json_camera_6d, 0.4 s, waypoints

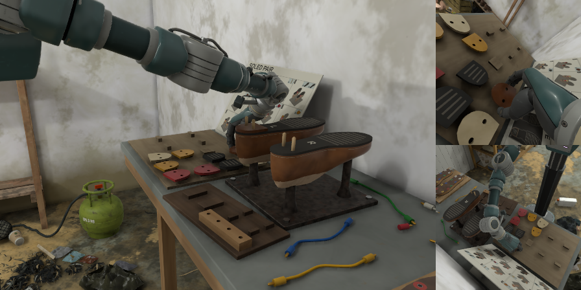R 70 9 1142, 0 95 32, -61 -25 75, 59, tips 15 10 124, 24 82 126, 7 84 125, -9 40 62, -21 39 56. Base. Camera 1226, 0 -95 -32
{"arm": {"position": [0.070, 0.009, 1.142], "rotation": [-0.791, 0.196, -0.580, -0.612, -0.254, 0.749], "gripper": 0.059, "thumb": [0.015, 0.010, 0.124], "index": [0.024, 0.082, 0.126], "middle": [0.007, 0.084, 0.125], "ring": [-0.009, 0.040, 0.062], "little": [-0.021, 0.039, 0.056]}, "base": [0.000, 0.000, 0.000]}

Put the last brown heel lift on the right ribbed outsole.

{"arm": {"position": [0.074, -0.062, 1.097], "rotation": [-0.812, 0.188, -0.553, -0.584, -0.259, 0.769], "gripper": 0.044, "thumb": [0.016, 0.016, 0.124], "index": [0.023, 0.079, 0.126], "middle": [0.007, 0.081, 0.125], "ring": [-0.009, 0.041, 0.059], "little": [-0.021, 0.040, 0.054]}, "base": [0.000, 0.000, 0.000]}
